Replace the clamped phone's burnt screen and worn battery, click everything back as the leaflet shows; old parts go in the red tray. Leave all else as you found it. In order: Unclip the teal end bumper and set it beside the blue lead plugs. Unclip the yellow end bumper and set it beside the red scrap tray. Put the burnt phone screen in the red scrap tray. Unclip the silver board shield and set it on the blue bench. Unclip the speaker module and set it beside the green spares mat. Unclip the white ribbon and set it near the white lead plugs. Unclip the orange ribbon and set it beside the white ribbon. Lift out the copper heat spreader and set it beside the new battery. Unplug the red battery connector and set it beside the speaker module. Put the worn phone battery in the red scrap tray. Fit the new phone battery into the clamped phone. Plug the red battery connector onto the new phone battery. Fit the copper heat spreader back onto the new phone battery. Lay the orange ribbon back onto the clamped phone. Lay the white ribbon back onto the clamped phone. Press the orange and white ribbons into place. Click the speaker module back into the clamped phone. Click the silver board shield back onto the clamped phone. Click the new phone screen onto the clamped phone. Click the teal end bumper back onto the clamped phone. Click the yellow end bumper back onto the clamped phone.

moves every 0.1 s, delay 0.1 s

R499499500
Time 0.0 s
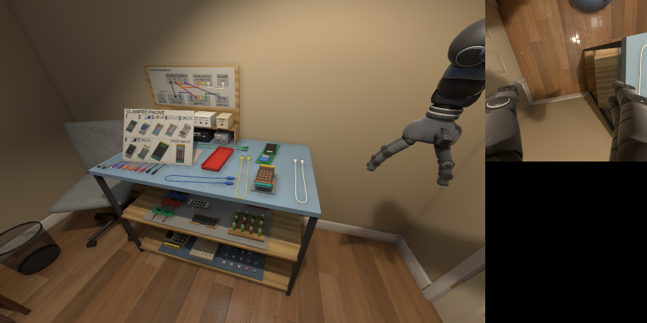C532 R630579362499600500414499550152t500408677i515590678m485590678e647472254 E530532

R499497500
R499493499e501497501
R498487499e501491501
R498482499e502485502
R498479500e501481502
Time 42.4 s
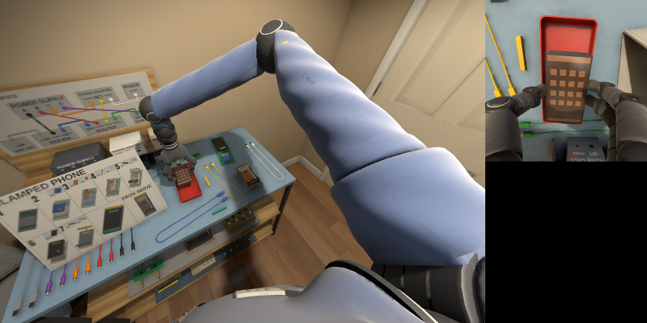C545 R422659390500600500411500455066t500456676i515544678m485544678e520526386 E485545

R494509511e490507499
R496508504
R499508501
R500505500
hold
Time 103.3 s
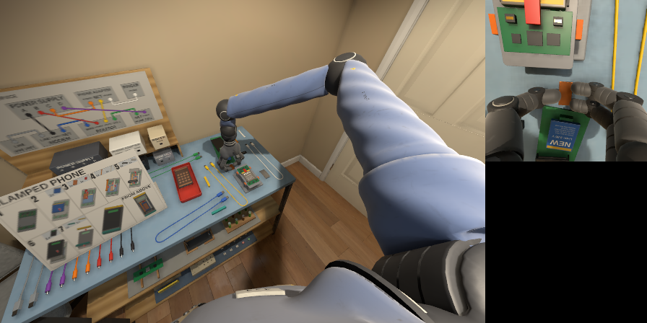C545 R482675414500600500412500452014t500480659i515517660m485517660e577544390 E485545

Rt500501499i500499499m500499499
R500499499t500499500i500499500m500499500
Rt500498500i500502500m500502500
Rt500497500i500503500m500503500
Rt500496500i500505500m500505500
Rt500492501i500509500m500509500
Rt500492501i500509500m500509500
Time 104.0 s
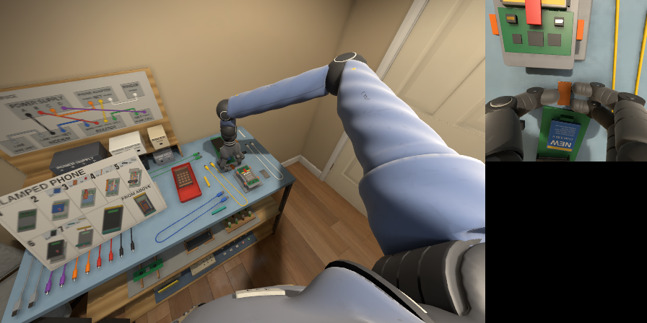C545 R483675414500600500412500452019t500478658i515519660m485519660e577544390 E485545

Rt500493501
Ri500502500m500502500
Rt500497500i500499500m500499500
Rt500499500
hold
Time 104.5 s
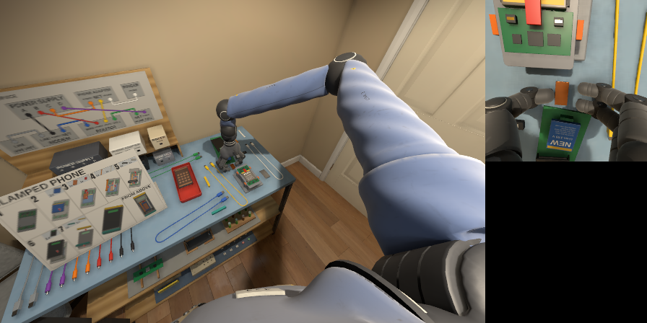C545 R483675414500600500412500452035t500469659i515527660m485527660e577544390 E485545

Rt500503500
hold
R499497499t500504499i500498500m500498500
R499496499t500505498i500496499m500496499
R499494499t500501500i500501500m500501500
R499493499
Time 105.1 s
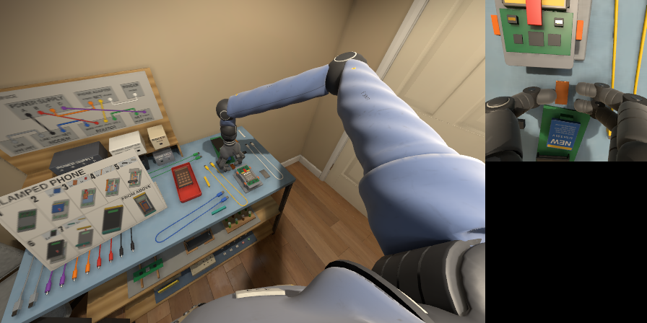C545 R483674414500600500412500452027t500474657i515524659m485524659e577544390 E485545

R499492499t500498501i500502501m500502501
R499492499
R500490499
R500486498
R501478497
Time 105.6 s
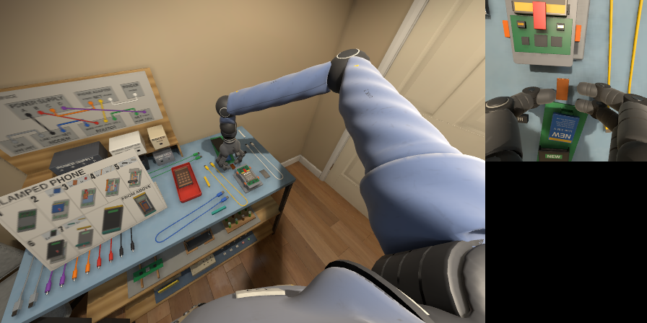C545 R483670414500600500412500452031t500472659i515526660m485526660e578542389 E485545

R504470494
R512467487e517480494
R524472477
R532481470
R535492467
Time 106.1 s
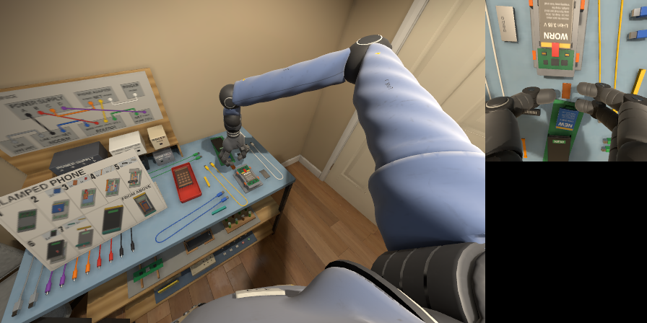C545 R490657407500600501412500452031t500472659i515526660m485526660e586534386 E485545

R530499471
R521504479e522502493
R511505488
R503503495
hold
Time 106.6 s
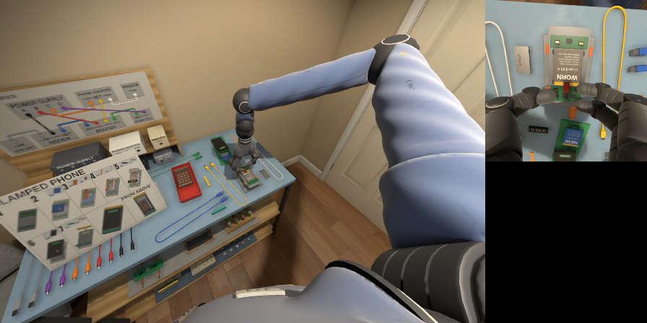C545 R501657396500600500412500452031t500472659i515526660m485526660e599533382 E485545

R499499499500499500500
hold
hold
Rt500506500i500495500m500495500
hold
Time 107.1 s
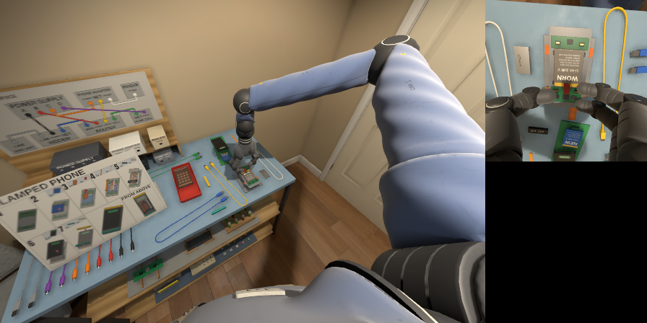C545 R501658396500600500413500451031t500473659i515526660m485526660e600533382 E485545

Rt500505500i500495500m500495500
Rt500503500i500496500m500496500
Rt500499499i500499499m500499499
Rt500504497i500495498m500495498
Rt500500499i500499500m500499500
Rt500504499i500496499m500496499
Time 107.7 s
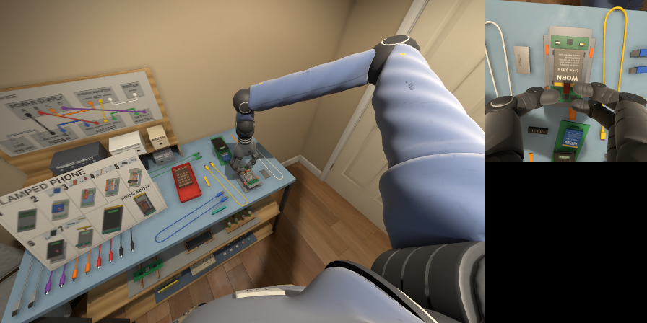C545 R501658396500600500413500451017t500479657i515519659m485519659e600533382 E485545

R500502499t500500502i500501501m500501501
R500508499
R500511499
R500511499
R500507499
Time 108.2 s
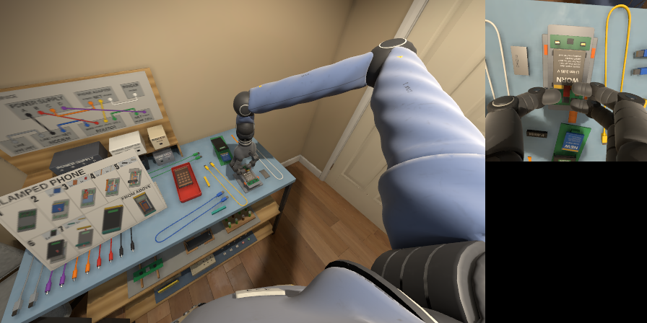C545 R501661396500600500413500451015t500480659i515518660m485518660e599535382 E485545

hold
hold
R499499498
hold
R499499499
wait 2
R499499499
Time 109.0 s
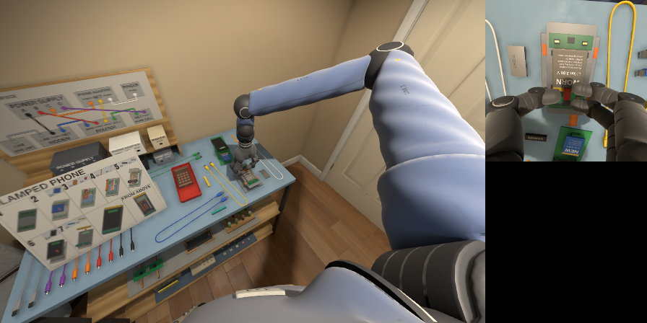C545 R501663396500600500413500451015t500480659i515518660m485518660e599537383 E485545

hold
Ri500501501
hold
Rt500504500i500497501m500496500
Rt500505500i500495500m500495500
Rm500495500
Rt500504500i500495500m500495500
Rt500503500i500499500m500499500
Rt500504500i500501500
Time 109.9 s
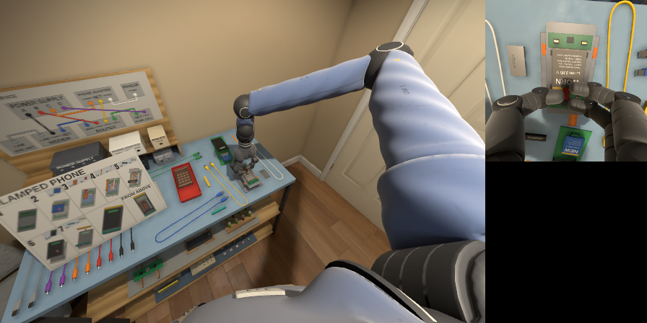C545 R501663396500600500413500451005t500486659i515514660m485514661e599537383 E485545

R500500500t500501499i500498499m500498499
Rt500504496i500494497m500494497
Rt500507494i500491496m500490495
Rt500509494i500490496m500490495
hold
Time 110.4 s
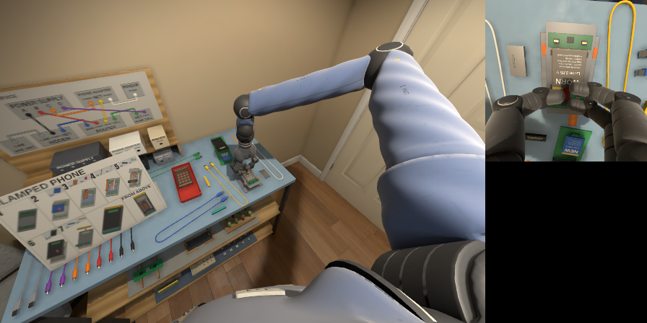C545 R501663396500600500413500451004t500487658i515514660m485513660e599537383 E485545

Ri500490496m500491495
Rt500510494
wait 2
R500497499
R500495499
R499493499
R499492499
R499489499
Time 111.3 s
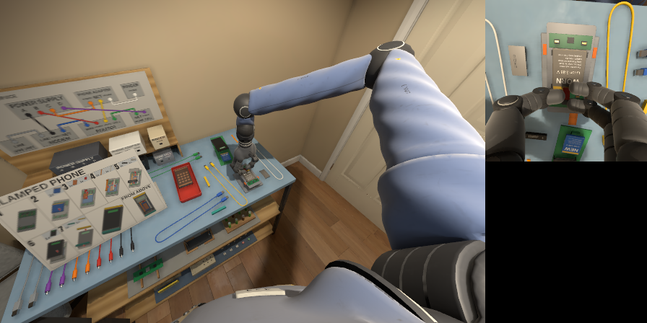C545 R501662396500600500413500451004t500486659i515513660m485512660e599536382 E485545

R500488499
hold
R499496499
hold
hold
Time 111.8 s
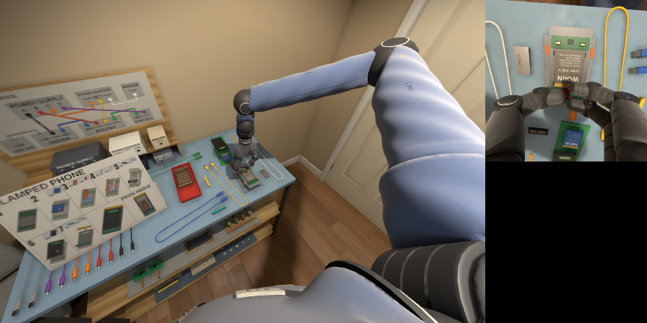C545 R501658396500600500413500451004t500486659i515513660m485512660e600535382 E485545

R500494506i500491496m500492496
R500491515t500508495i500493497m500494497e498495500
R501492530t500506495e498495500
R502497543t500505496i500494498m500495498e494500502
R503505550i500495498m500496498e491506504
